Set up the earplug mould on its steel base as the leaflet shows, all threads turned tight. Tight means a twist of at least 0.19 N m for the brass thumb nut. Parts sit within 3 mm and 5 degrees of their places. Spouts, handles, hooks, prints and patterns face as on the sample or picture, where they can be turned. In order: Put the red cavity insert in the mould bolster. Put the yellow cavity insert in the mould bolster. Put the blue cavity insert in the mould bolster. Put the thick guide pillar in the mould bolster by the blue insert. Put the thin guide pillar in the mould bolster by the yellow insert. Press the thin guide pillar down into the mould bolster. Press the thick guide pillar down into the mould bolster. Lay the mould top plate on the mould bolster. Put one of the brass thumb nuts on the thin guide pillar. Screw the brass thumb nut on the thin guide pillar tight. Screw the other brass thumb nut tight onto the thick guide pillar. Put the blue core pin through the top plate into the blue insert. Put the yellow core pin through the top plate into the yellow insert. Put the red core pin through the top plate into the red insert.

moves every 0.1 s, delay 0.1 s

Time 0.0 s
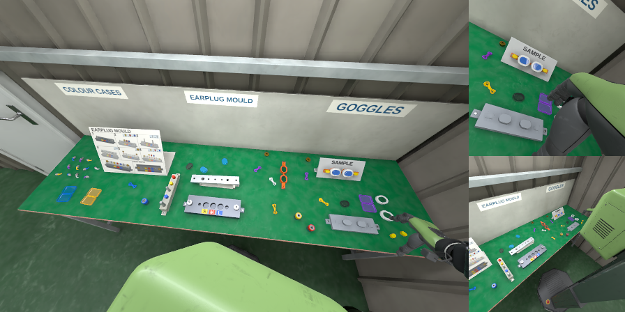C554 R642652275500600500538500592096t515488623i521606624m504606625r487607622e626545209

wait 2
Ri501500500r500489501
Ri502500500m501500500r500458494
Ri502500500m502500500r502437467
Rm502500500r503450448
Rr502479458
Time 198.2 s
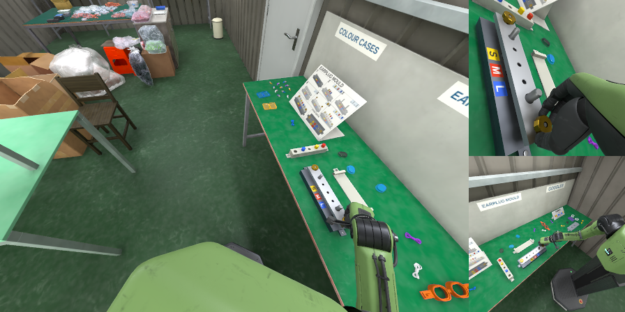C554 R606655287520598491558496581021t515529624i524566625m505564625r490541559e574628201

R502500499508518508500t503526491i498486496m500487495r500501498
R502500498510520509500i498487496
R502500498511521509500t507529489i497486495m499485494r500501499
R502501497512521509500t509533486i497485494m499484492
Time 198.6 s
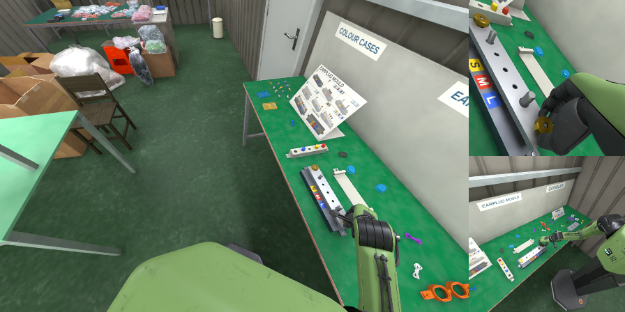C554 R606655287507600499577495564021t511529624i525564625m506564625r490542556e575628200

R502501496513520508500t512535485i497485494m499483492
R502501495514517507500t514534486m499482492
R502501495513513506500t516533486
R501501496510509504500
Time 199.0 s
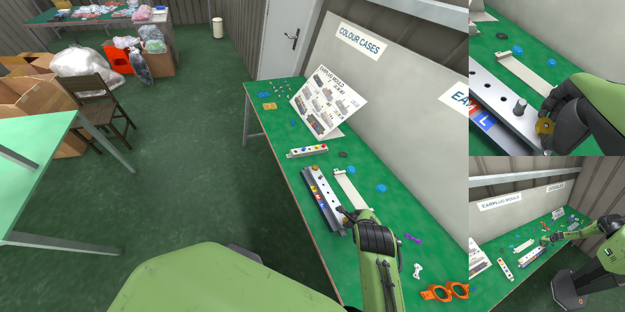C554 R606655287497598517591496540019t506530623i525563625m507565625r490543556e576626196

R501501497506505503500t518533486i496484494m498481492
hold
Rt518532486i496482493
R501500500500501500500
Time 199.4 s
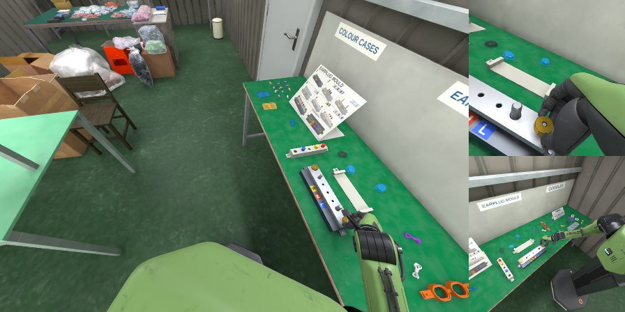C554 R606655287495596527595496532019t508531623i525565625m506564625r490543556e577624192

Rt519532486
hold
Rt510517495i497490497m500491497
Rt499500500i499500500m500500501
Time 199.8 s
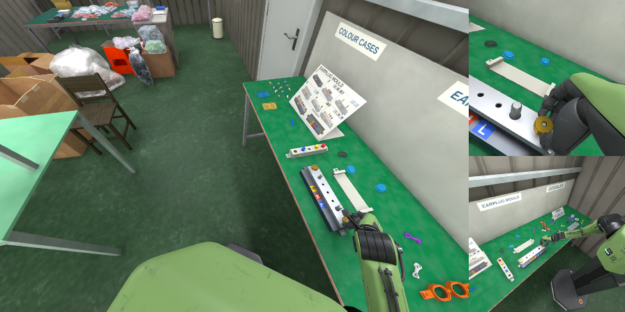C554 R606655287495596527595496532019t509531623i525565625m506564624r490543556e577624192

Rt499499500i500501500m500501500
Rt500498500i500503500m500502500
Rt501497500i500503500m500503500
Rt504493501i500507500m500507500r500499502
R500500500t507492501i499505500r500498506
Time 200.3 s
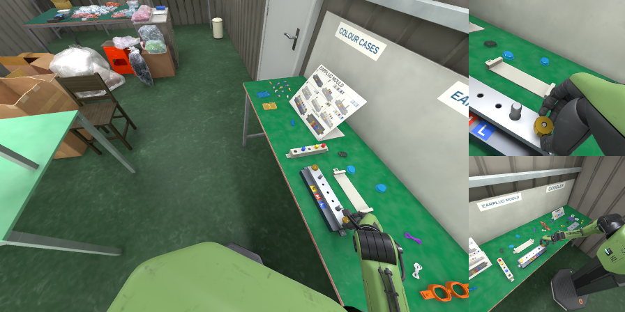C554 R606655287495596527595496532025t507528623i525568626m506567625r490543556e577624192

Rt506495501r500498508
hold
Rr500499504
Rt501500500
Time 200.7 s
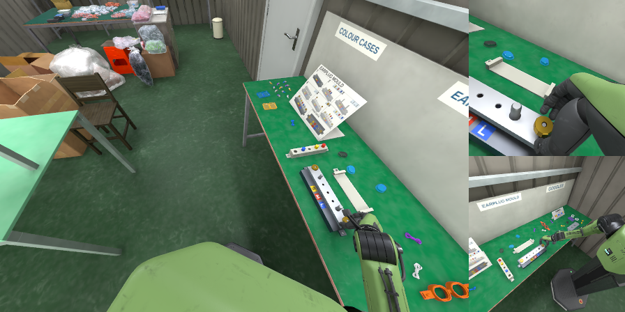C554 R607655287495596527595496532037t514521624i524573626m506573625r490541563e577624192

Rr500500502
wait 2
R500494500499501500500
R500488501499501499500t500504500i500495500m501496500
R499487503498497497500
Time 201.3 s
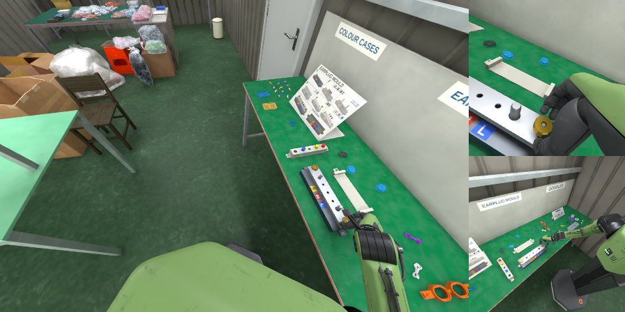C554 R607654286495596527595496531037t515521624i524573626m506573625r490540566e577624193

R498489506497492495500t500504500m500495500
R498491509496488493500t501502500i499498500m500499500
R497493512497485492500t501512497i499493498m499495498r500500498
R497495513497484491500t500502500i500498500m500498500r501500500
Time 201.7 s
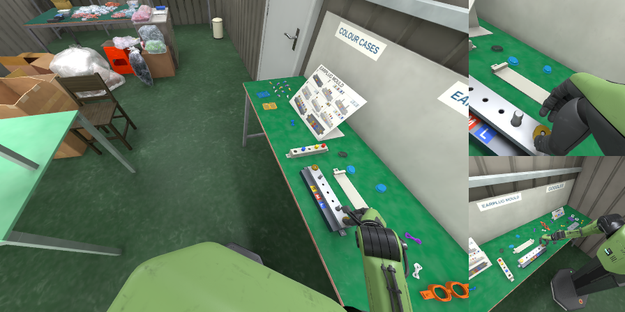C554 R606649289499597523591491541028t515525624i524568626m506568625r490540566e578625195

R497497513497484491500t501510498i500495499m500494499r500500498
R496498514498484490500t500495502i500504501m500502501r500500501
R496498515499484490500
R496498515500484490500
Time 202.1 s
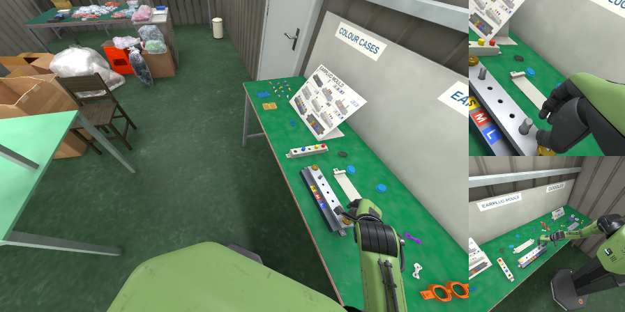C554 R605648294507598520576482562016t516533623i524564625m506564624r490540565e576627198

R496498516501485490500
R494498525503487491500
R493498536505489493500
R492498546504492496500
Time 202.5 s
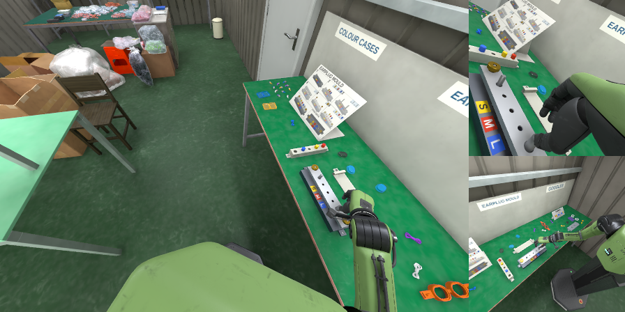C554 R604647303517596524557471576026t515527625i523568626m506567625r490540566e571629202

R491499551502494499500
R490499554502494500500
R490499554502493499500
R491499553501493499500
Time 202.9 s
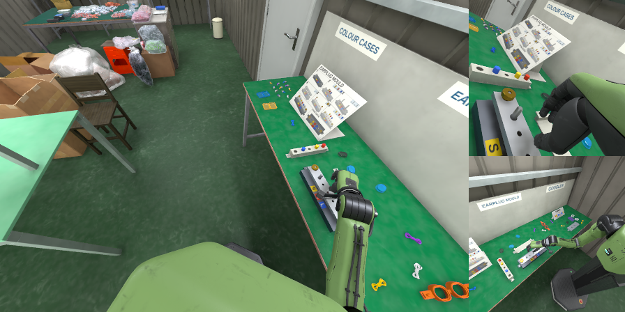C554 R600646327517594530547465581026t515527625i523568626m506567625r490540566e560635229

R491500552501494500500
R490500553501494500500
R491500553499494500500
R492500549493494503500
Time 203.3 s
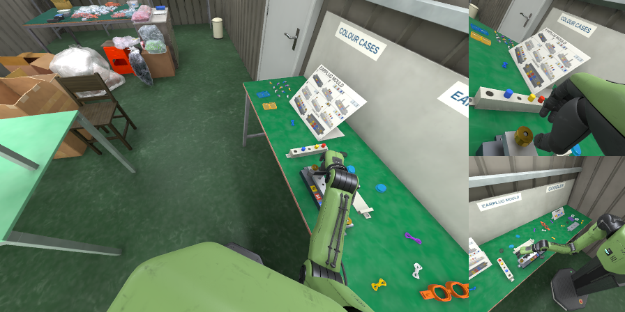C554 R596646347515593532539464585026t515527625i523568626m506567625r490540566e556632245

R493501545487495506500
R494503542484495506500
R495505539484495506500
R495508533486495505500
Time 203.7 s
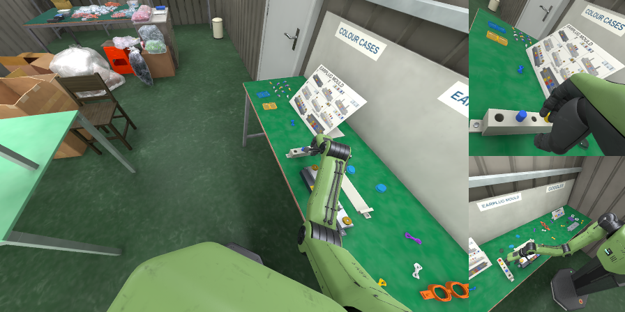C554 R593647366507598517534481592026t515527625i523568626m506567625r490540566e559620268

R496510525489496504500
R497512514493498502500
R499511506
R499508501
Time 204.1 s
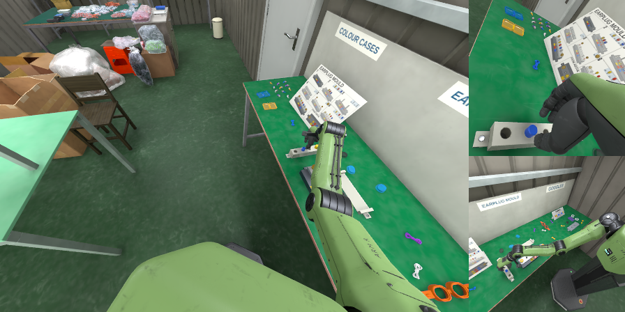C554 R591652377500600500529500596026t515527625i523568626m506567625r490540566e562604284

R500503500500500500500
hold
hold
R500502500
